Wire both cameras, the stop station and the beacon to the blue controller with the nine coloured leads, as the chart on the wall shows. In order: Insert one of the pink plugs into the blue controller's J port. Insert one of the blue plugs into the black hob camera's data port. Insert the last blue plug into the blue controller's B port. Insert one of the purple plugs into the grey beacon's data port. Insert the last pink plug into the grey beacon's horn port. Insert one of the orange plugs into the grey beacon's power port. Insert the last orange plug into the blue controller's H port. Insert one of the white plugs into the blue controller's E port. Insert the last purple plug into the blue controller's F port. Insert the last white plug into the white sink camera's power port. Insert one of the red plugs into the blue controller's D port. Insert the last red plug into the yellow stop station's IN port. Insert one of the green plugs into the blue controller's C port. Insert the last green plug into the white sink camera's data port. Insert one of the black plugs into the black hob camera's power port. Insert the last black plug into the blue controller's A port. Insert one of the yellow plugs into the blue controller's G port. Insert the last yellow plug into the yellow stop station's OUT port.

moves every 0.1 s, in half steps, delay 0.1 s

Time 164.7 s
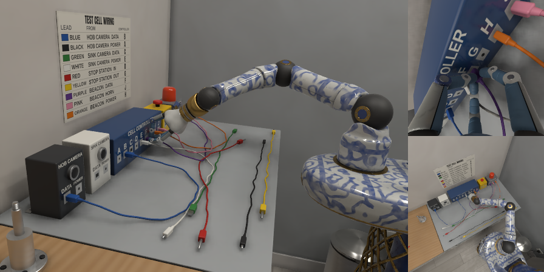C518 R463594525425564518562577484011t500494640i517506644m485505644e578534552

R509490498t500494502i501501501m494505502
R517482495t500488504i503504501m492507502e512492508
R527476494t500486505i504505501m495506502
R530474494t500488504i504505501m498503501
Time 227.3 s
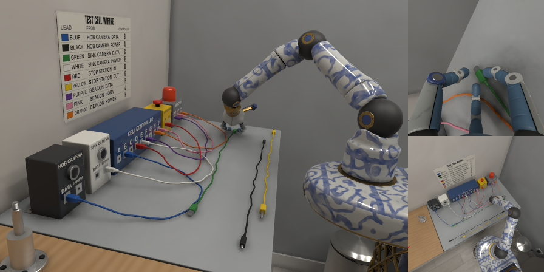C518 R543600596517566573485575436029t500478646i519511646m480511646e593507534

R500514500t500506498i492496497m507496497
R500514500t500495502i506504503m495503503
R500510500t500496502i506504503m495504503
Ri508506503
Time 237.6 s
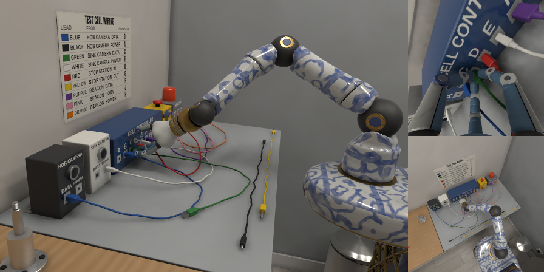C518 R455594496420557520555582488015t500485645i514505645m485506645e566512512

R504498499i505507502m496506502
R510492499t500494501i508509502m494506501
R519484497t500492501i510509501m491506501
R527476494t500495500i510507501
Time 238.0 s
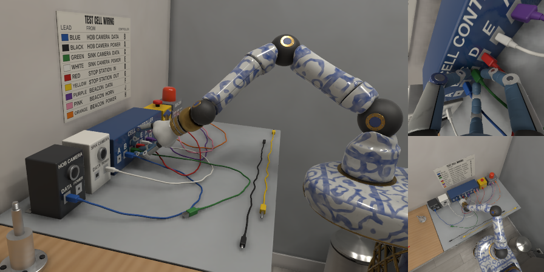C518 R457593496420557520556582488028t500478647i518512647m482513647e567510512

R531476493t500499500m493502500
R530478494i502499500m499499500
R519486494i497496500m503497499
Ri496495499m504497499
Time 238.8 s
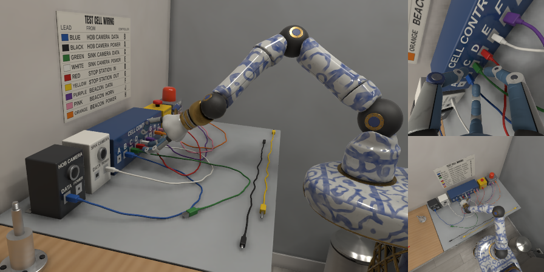C518 R463588494420557520556582488034t500475647i522513646m478513646e572504512

R542482448499474499500t500497500
R549490431499466496500
R553498419499460496500
R557502411499456496500
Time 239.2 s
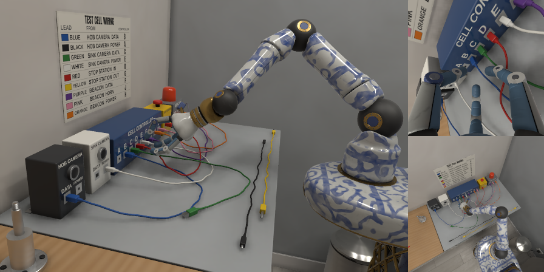C518 R473584481419558503558581500040t500472647i524514647m476514647e579498514

R557506408500454494500
R557506405500454494500
R557506405500454494500
R558508406500454494500
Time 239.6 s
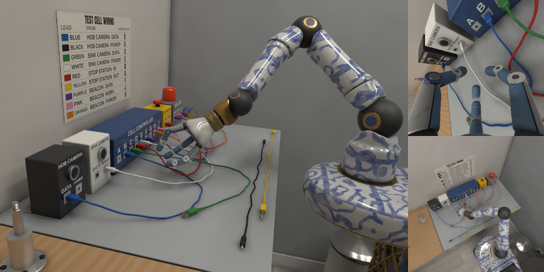C518 R483586463423561480558579517040t500472647i524514647m476514647e581497515

R555510406500454494500
R554512408500456494500
R548518419499460496500
R540526434500466497500
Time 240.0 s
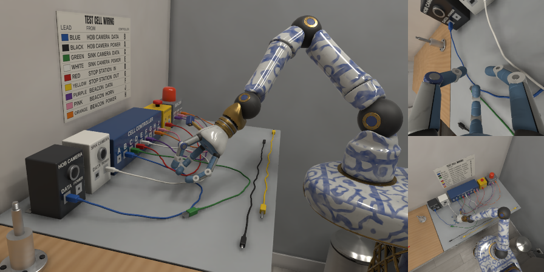C518 R496588442436564458553577537040t500472647i524514647m476514647e580497514

R525532456500474497500
R515532472500484497500
R508520488
R503508497500498500500
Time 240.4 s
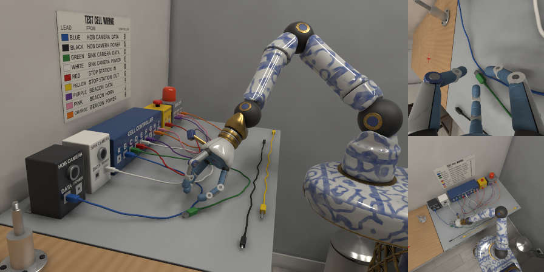C518 R502594431447565446546576546040t500472647i524514647m476514647e575502514

R501500501500498500500
hold
hold
R510510493504504496500t500503500i497499500m502498500
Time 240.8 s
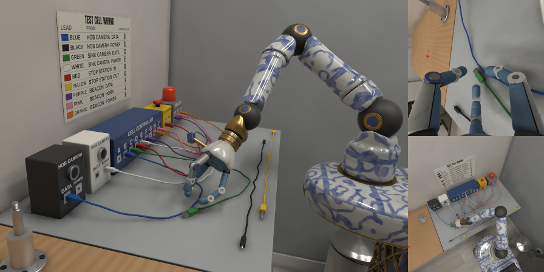C518 R502595431447565446546576547040t500472647i524514647m476514647e575503515

R522518488509510492500t500505500i495498500m504497500
R522522488507510493500t500505500m504497500
R515524492504506496500t500508497i490494496m510494496
R507524496503502497500t500501500i499499500m502499500
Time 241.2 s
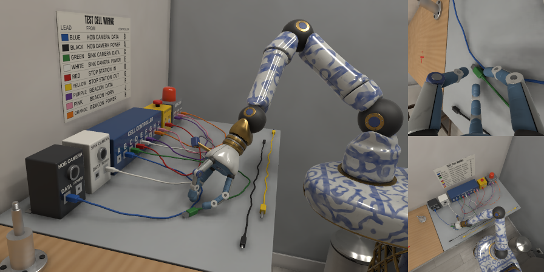C518 R506598429447569451551572547032t500476647i521512647m479512647e573500509

R503520497
R499510499499500501500m497502502
R494504500497500503500
R490502495497500503500
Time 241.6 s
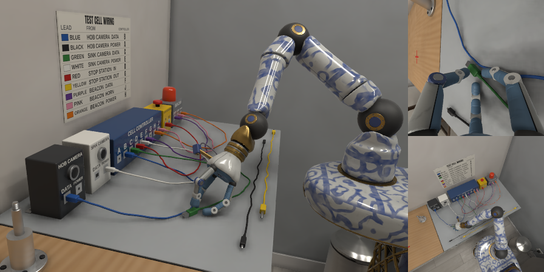C518 R507602429447570452552571547027t500478647i518510646m482510646e571503510

R486502491496500504500m498502501
R485502489494500505500i502502501
R486502491495500507500i502503501m498503501
R489504494m498503501
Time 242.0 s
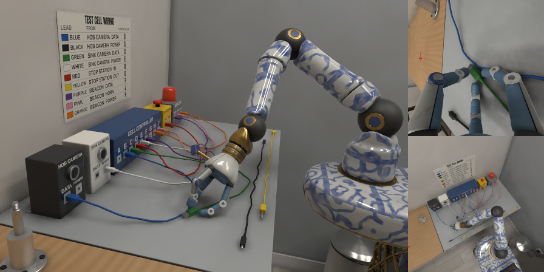C518 R504603427445567450550574545027t500477647i518510646m481510646e569507512

R494506497t500503500i499501501m501501501
R497508500t500505498i495498498m506498498
Rt500513495i486493493m515493493
R497508497t500518491i477489487m523489487
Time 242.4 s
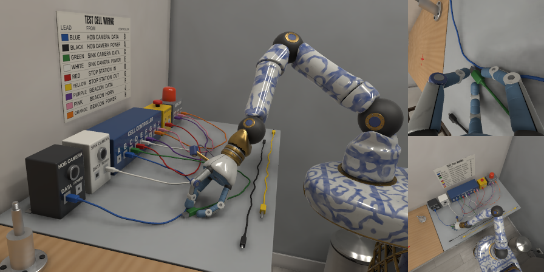C518 R503603427444566449548575545024t500480646i518508646m482508646e568510513

Rt500512495i484493492m516493492
R499502499t500511494i479492488m521491487
R500502500t500509496i480493489m520493489
R500504500t500507497i482494491m518494491
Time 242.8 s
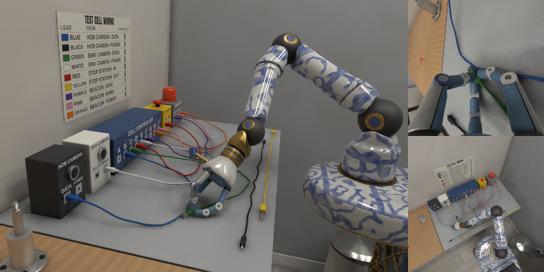C518 R503604427444566449548575545008t500491642i514503643m487503643e568511513

Rt500505498i484496493m515495493
R499504499499500499500t500504499i486497494m513496494
R499504499t500506497i484496492m516495492
Rt500515491i473490482m526489482
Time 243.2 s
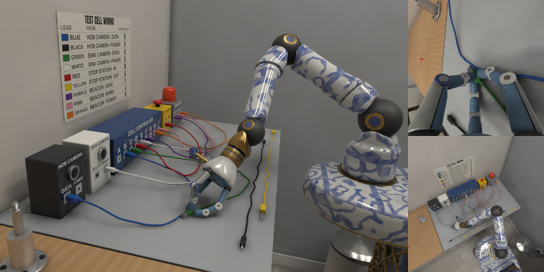C518 R503604427444566449548575545009t500490643i514503644m487503644e568511513

R499506499t500521486i466486474m533485474
Ri466486473m533485473
R500504500t500521486
R500500500
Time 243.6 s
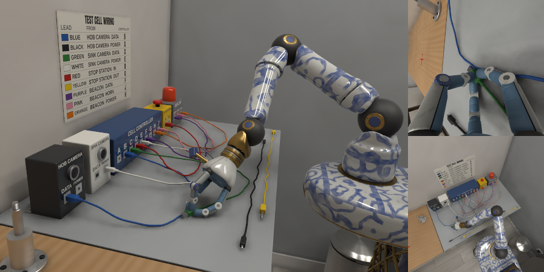C518 R503604427444565449548576544007t500491642i513501644m488502644e568511514

R499496499
R499492499
R500488500
R501482501
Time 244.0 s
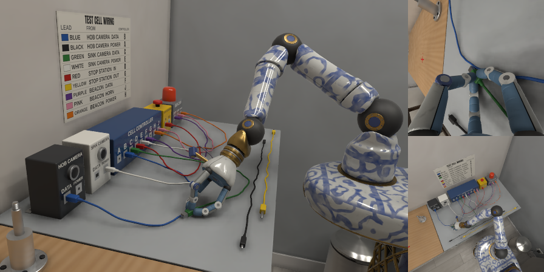C518 R503603426444566449548575544006t500492642i513502644m488502644e568510513

R501476501
R500468500
R500460500
R500462500
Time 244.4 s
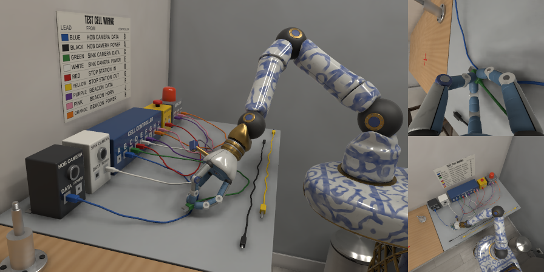C518 R503598427444566449548575544006t500493642i513502644m488502644e571505512

R500468500
R499482499
hold
hold
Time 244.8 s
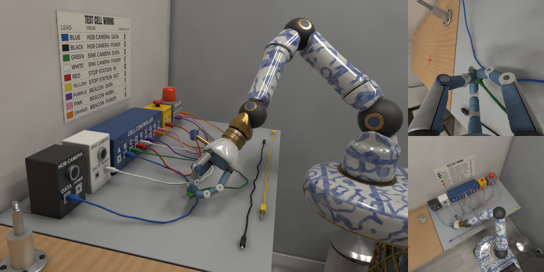C518 R503592426444566449548575544006t500493642i513502644m488502644e574499509

hold
R485484508499508501500
R467472514499518501500
R454472518500530503500
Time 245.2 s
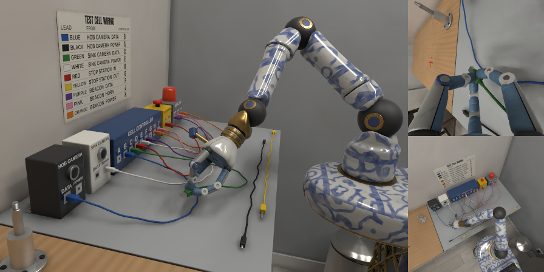C518 R499589428441565452551576541006t500493642i513502644m488502644e575497508

R448480520498538504500
R444490524498544504500
R441496524498548504500e475500455
R441500521500548506500
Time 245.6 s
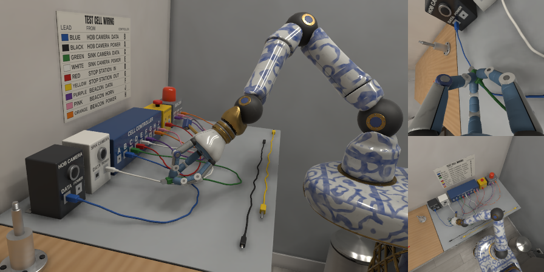C518 R488586433429563469558578525006t500493642i513502644m488502644e574495503

R441502521500548506500
R441506524500550506500
R439508523503550506500
R438512521503546506500
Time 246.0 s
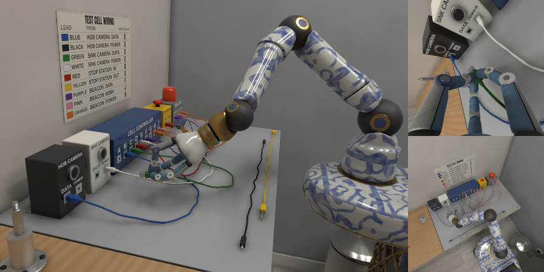C518 R473586439420560499560580501006t500493642i513502644m488502644e564500490

R438518521501540504500
R441522521501530504500
R447524516503520503500
R455522513501514501500
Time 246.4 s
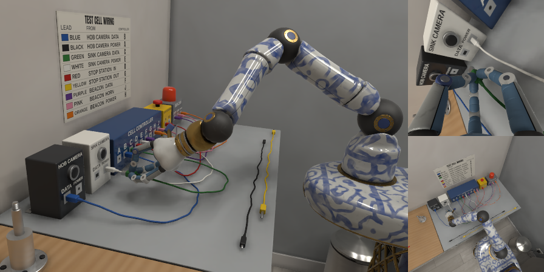C518 R461591444420558518556582488006t500493642i513502644m488502644e556509483

R464520511501508501500
R480512508501504501500
hold
R499500501
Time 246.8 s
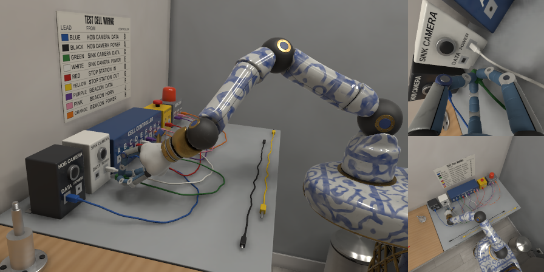C518 R456593445421557521556582486006t500493642i513502644m488502644e554514481

hold
R500500500
R500500500
R487500501
R474502502501500501500
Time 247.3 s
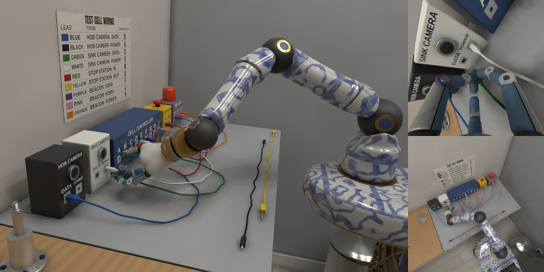C518 R456593445421557521555582487006t500493642i513502644m488502644e553514481

R469504501
R470502500501500501500
R477500502
R481500503
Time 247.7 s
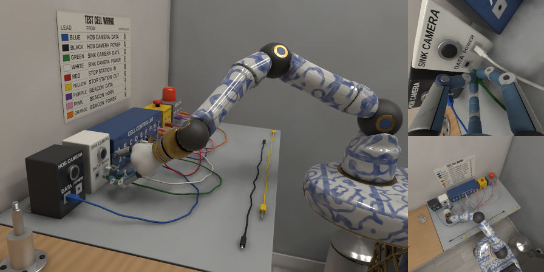C518 R449594446420556522555583487006t500493642i513502644m488502644e551518479

R487500504
R489500502
R491498502
R491498502
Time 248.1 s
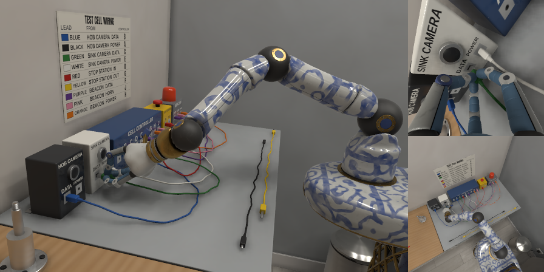C518 R446594446420556522555583487006t500493642i513502644m488502644e551520478

hold
hold
hold
R493500501
R489500502
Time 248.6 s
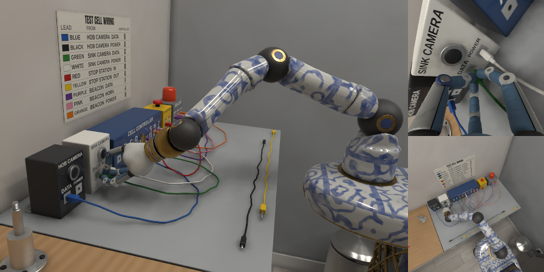C518 R445594447420556522555583487006t500493642i513502644m488502644e550520478

R487500504
R490500504
R490498504
R487498504
